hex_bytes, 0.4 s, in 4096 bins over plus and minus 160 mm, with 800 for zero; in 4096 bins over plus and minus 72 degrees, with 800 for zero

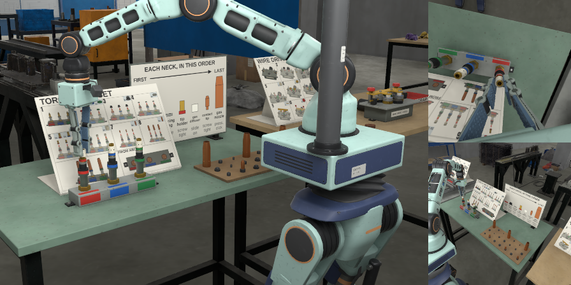R -362 426 1438, 0 100 0, -43 0 -90, 19. Base. Camera 586, 0 28 96, 100 0 0

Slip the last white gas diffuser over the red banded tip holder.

7FD801838800800800FFF800800800
